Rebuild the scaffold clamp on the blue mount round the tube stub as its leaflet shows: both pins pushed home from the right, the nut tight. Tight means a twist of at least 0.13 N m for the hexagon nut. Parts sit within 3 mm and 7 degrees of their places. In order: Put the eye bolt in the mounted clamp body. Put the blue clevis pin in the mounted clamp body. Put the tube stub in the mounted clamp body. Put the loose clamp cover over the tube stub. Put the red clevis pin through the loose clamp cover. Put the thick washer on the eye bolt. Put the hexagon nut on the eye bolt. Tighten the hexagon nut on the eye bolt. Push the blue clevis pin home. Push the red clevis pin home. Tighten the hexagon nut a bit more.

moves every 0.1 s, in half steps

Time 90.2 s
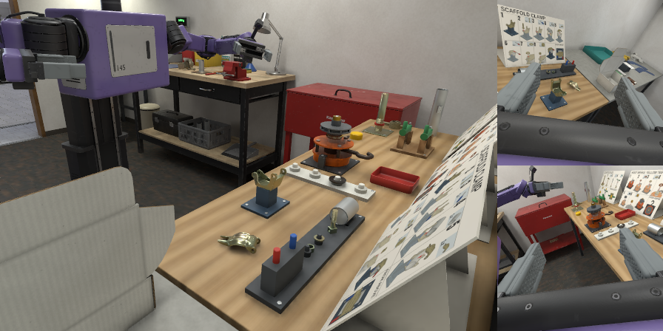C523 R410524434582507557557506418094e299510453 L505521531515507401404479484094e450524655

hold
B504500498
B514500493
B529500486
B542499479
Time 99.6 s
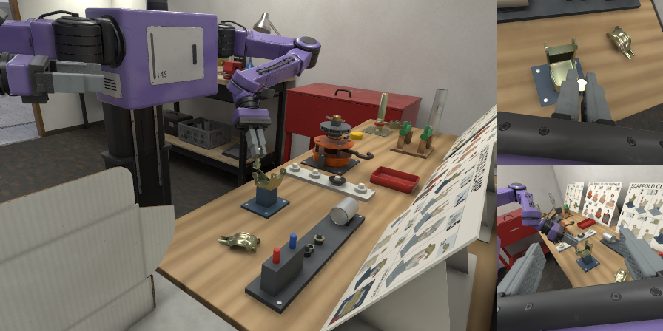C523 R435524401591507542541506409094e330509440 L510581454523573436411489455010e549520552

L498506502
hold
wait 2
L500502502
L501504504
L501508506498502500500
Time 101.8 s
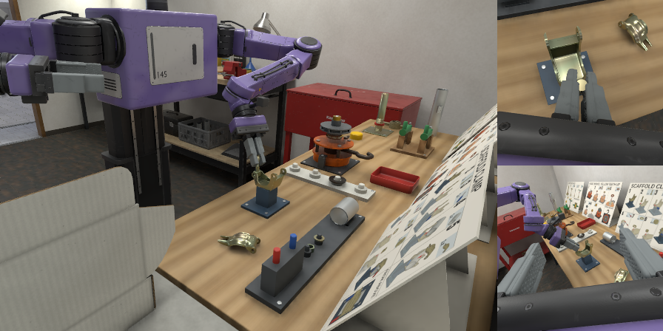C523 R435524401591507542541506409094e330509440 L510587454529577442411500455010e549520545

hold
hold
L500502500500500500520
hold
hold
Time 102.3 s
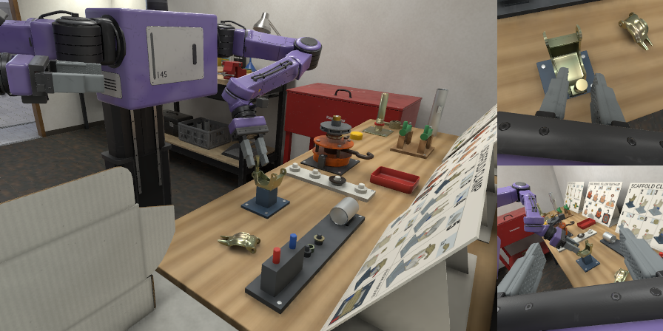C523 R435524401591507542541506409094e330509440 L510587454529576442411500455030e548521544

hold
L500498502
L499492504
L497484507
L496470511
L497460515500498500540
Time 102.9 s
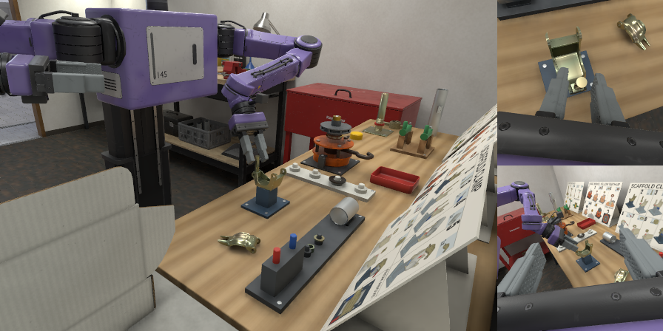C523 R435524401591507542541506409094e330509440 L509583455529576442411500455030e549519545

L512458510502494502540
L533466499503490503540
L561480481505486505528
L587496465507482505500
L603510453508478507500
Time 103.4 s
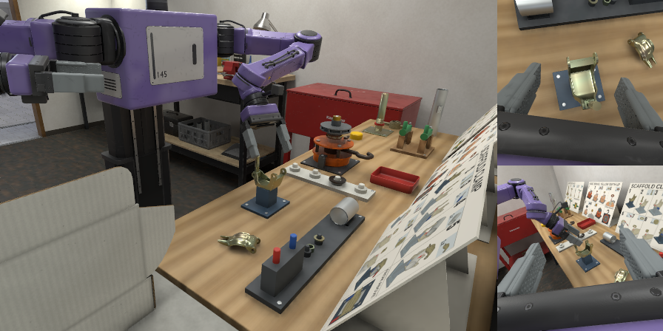C523 R435524402591507542541506409094e330509440 L518578453532579447415499448094e549515548

L608518450508476507500
L606528453508474507500
L604536453509474506500e497520468
L603546453509476506500
L599554454509476506500
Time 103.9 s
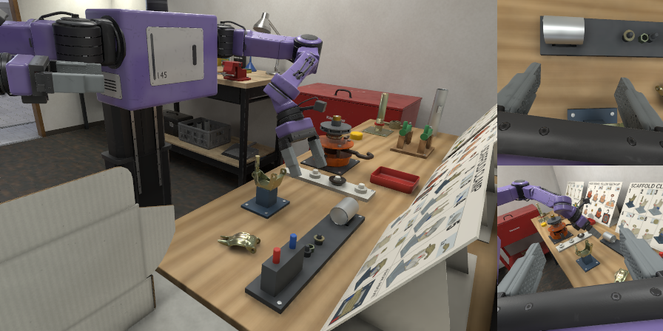C523 R435524402591507542541506409094e330510440 L542585442536584459426499432094e548518542

L593554458508476507500
L584550462505478505500
L566538472505484503500
L543528481502490502500
L523514491502494502500
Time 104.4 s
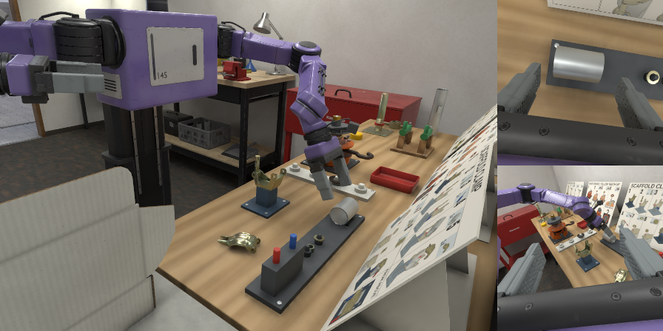C523 R435524401591507542541506409094e330510440 L560595434538587469438500422094e546523532

hold
L502500500
hold
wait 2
R502506502494498499500
R507516505485494499500
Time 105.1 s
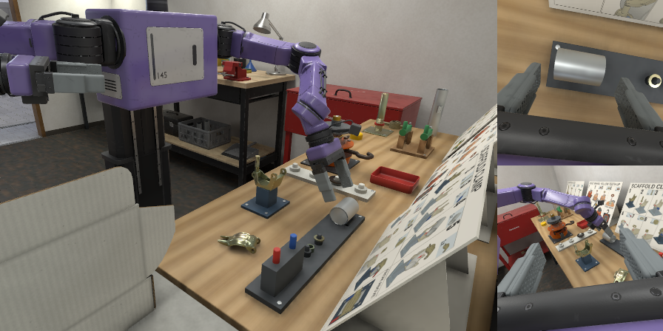C523 R435525402590508542542504409094e330510440 L560596434538588470438500421094e546524531

R514528509473488500500
R521542512459480499500
R526556515444474498500
R530568516432466496500
R532578518421458492500
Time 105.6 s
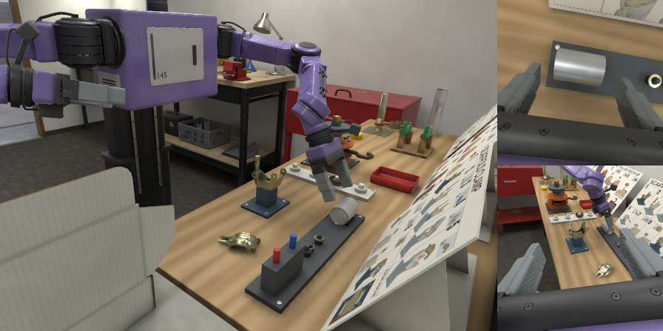C523 R441536405582524552558470424094e332512431 L560596434538588470438500421094e546524531

R534588515412446488500
R535596513402436482500e541508414
R538602506395424478500
R539604500390414474500
R541604491387402471500
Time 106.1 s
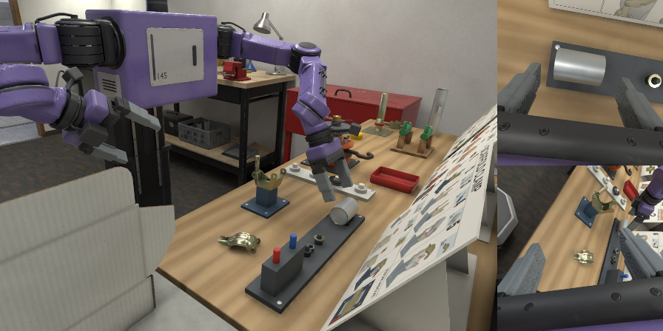C523 R449558406556559559569428507094e341515412 L560596434538588470438500421094e546524531

R545600482385390467500
R551592471384378465500
R559582459385368467500
R570568452387360471500
R581552448390356474500
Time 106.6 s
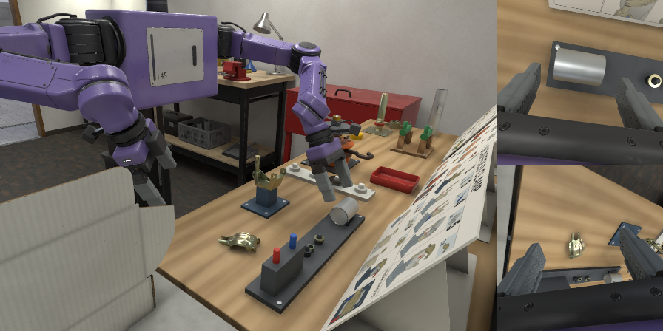C523 R462578399527591531491470595094e362515392 L560596434538588470438500421094e546524531

R591534446395354479500
R599518448397354485500e613478455 Le500500498
R606502453400358493500 L500500500
R610486462403364498500
R613474474406374502500
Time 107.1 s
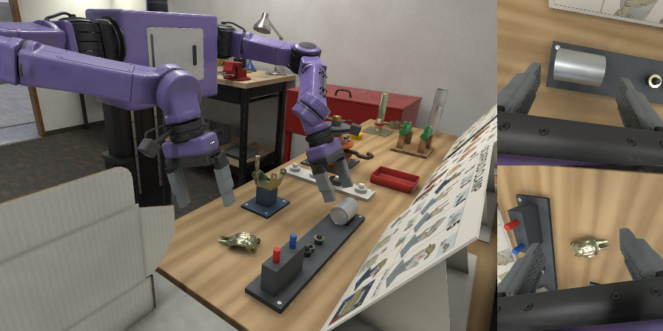C523 R485580388527595484409531528094e387511382 L561596434538588470438500421094e546524531

R610466487411384505500
R604462496418396507500
R595458504424410508500
R584460511434424508500
R569464516444438508500
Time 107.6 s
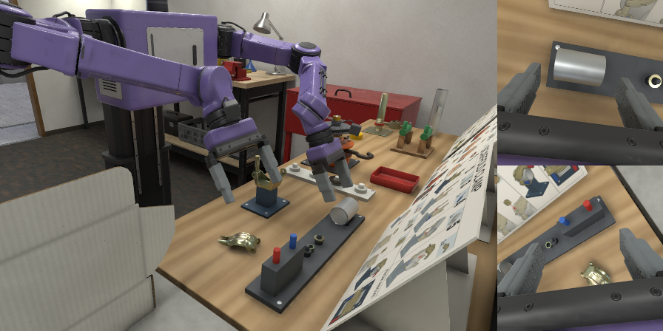C523 R507572388545578457419515443094e406507381 L561596434538588470438500421094e546524531

R554470515454452506500
R537478512468466505500
R522488508480480502500
hold
R502498502
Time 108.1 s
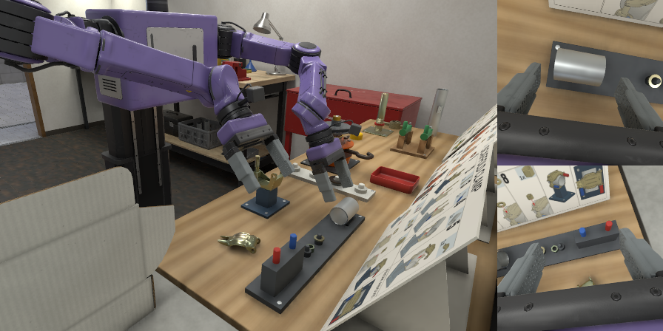C523 R514568390552571452432500426094e413504383 L561596434538588470438500421094e546524531

hold
hold
R503510497
R507526492500500500460
R514546487500500500460
R517560484502500500460
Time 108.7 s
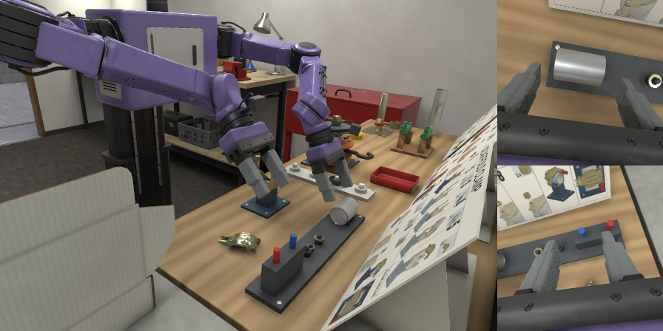C523 R516573389552571452432500426041e414506383 L560596434538588470438500421094e546524531

R517556484502500500480
R512544487
R507524494
hold
hold
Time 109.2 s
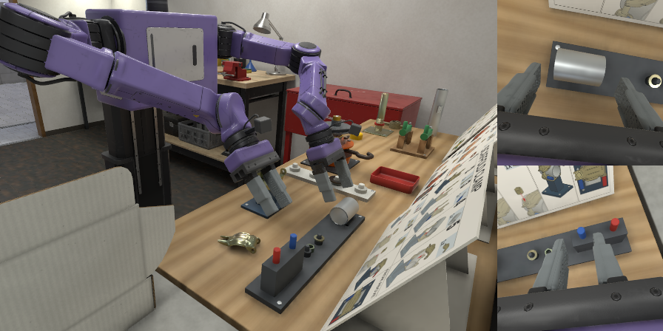C523 R518581387552571453432501426034e418509383 L561596434538588470438500421094e546524531

hold
R505506495
R514516487
R524532477498500500500
R533542471e528526506
R535544470
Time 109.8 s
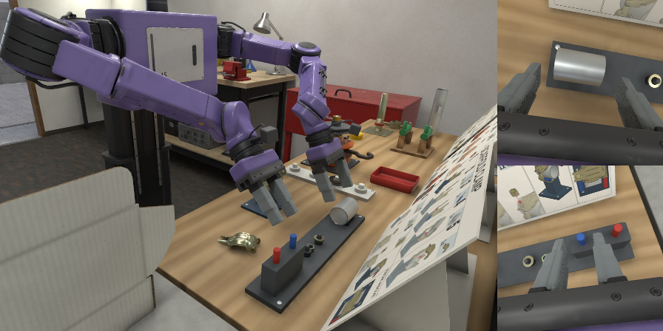C523 R522585383552571452432500426034e421511384 L560596434538588470438500421094e546524531

R531538473
R521528481
R512518487
hold
hold
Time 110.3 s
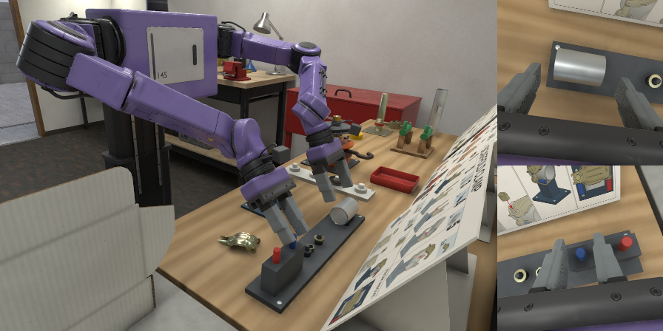C523 R526591379552571452432500426034e425515385 L561596434538588470438500421094e546524531

hold
R500500500500500500466
hold
hold
hold
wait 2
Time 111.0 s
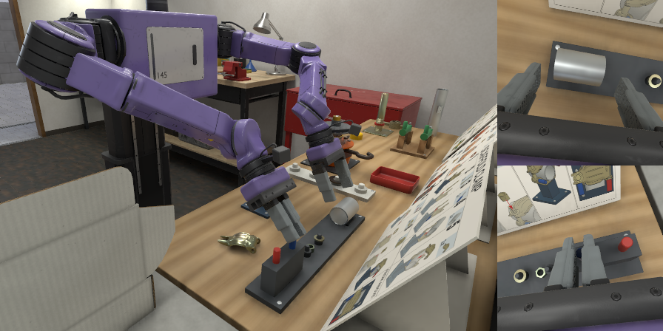C523 R526591379552571452432500426012e425515385 L561596434538588470438500421094e546524531

R500490502 L503510497
R500478502 L509520494
R500458500502500500500 L516538488
R497444503504502499500e480474494 L523550485
R491438506510504498500e472474492 L523556483
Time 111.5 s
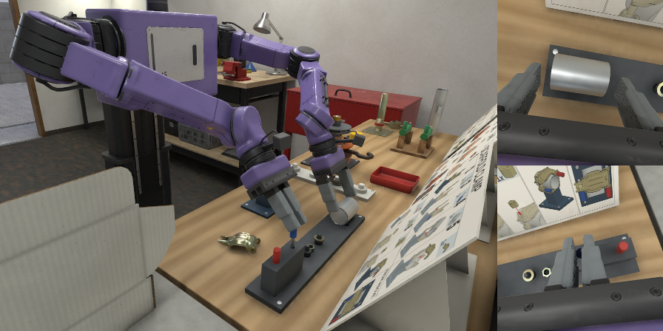C523 R526584379552571453432501427012e424511385 L564603432538588470438500421094e544527528

R486442511518508496500 L521548485
R479456519527512494500 L514534489
R475470528533516493500 L509522494500500498460
R471486535538518494500 L503510497500500498460
R471496537540518494500 L502502500500500498460
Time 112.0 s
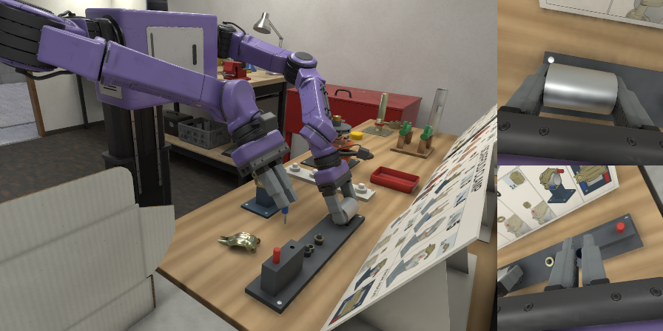C523 R521576385551578464425520437012e417507383 L566609430538587470438500421074e542531525

R472506541540518494500 L502502500500500500490
R474512540539518492500e468512495 L502502500500500500490
R475514544539518492500e468516495 L502502500500500500490
R475516544540518494500e468520495
R473514547540516494500
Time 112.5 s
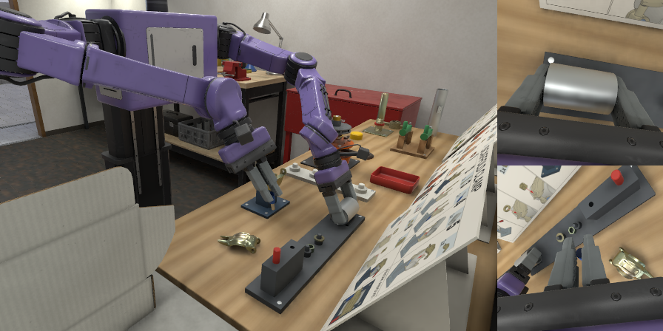C523 R515579394552583482419541458012e409509382 L566609430538587470438500421074e542532525

R473516545539516492500
R472516549539516492500
R473518547539518492500
R472520549538518494500
R472520551538518494500
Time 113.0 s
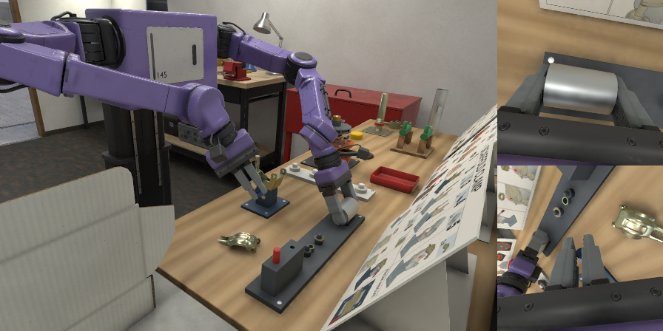C523 R508582405556583500418555484012e401513381 L566609430538587470438500421074e542531525

R472518553540516494500
R472520553539516492500
R473520555539516492500
R471522557539518492500
R473520557539518492500
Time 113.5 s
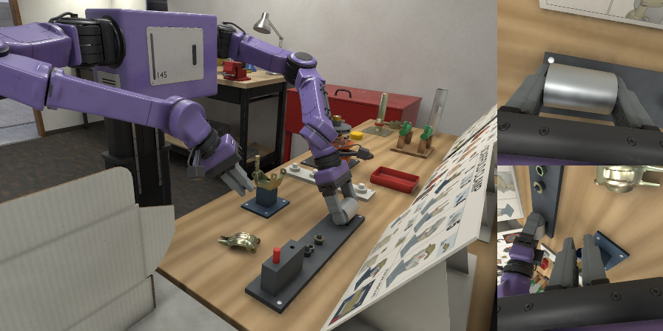C523 R502587418562576516422561513012e394517381 L566609430538587470438500421074e542531525

R474522559539518492500
R476524560538516494500e473532506
R478526562538516494500
R484528561537516492500
R488528560535516492500
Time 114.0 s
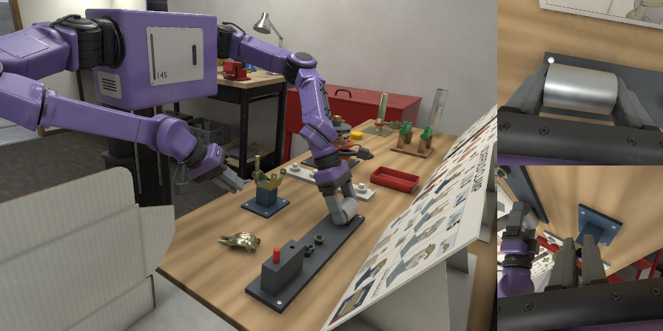C523 R497593431569566529429557540012e388524383 L566609430538587470438500421074e542531525

R496524556529514494500
R502518549522510495500
R508510535514506497500
R509504523
hold
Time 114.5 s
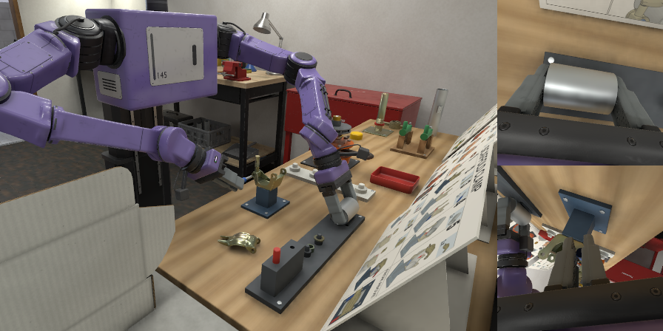C523 R498595440573560533433553552012e389532384 L566609430538587470438500421074e542531525

hold
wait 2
R502502502
R505504503
R507504505
R508502507
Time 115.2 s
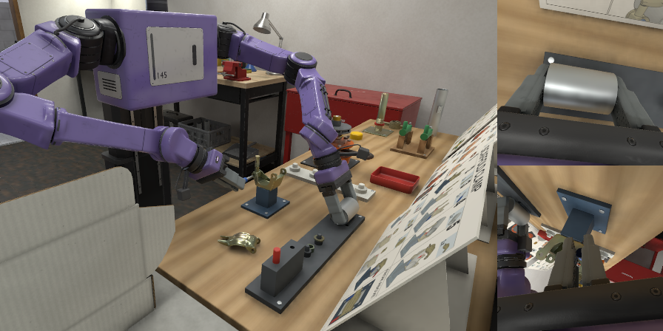C523 R498596441573560533433553552012e390533384 L566609430538587470438500421074e542531525

R508500509
R508500510
R508500510
R508500510
R508500510
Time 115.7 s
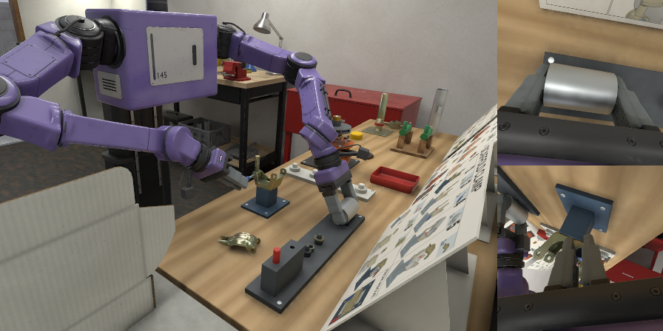C523 R500596443573560533433553552012e392534385 L566609430538587470438500421074e542531525

R508500510
R508500510
R508500510
R508500510
R508500510
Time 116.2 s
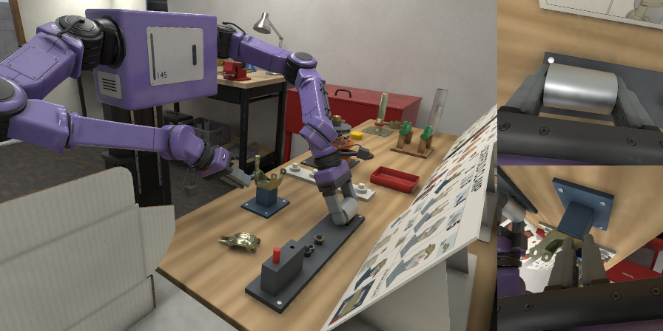C523 R502596445573560532433553552012e395536385 L566609430538587470438500421074e542531525

R508500510
R508500510
R508500510
R508500510
hold
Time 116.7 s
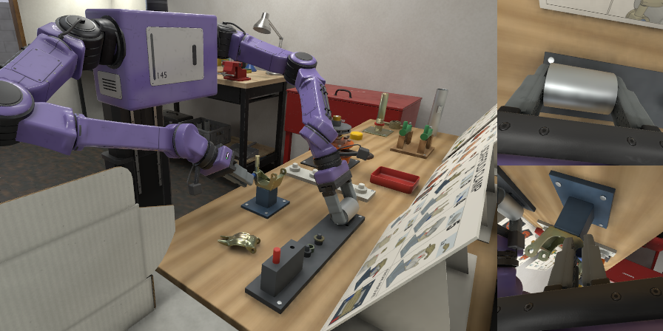C523 R504596447573560532433553552012e397538385 L566609430538587470438500421074e542531525

hold
hold
R502500500
hold
hold
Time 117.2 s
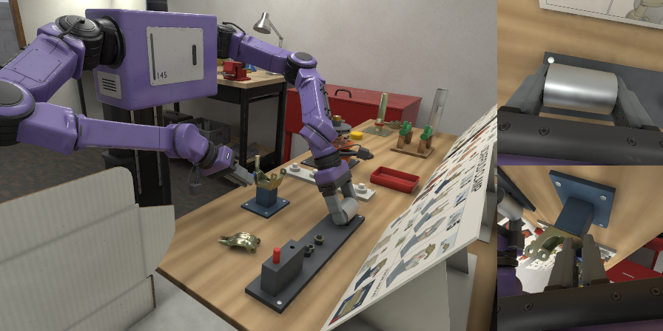C523 R504596447573560533433553552012e397538385 L566609430538587470438500421074e542531525

hold
R500500502500500500510
hold
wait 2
R500500498 L500498500
R495496495 L498492502
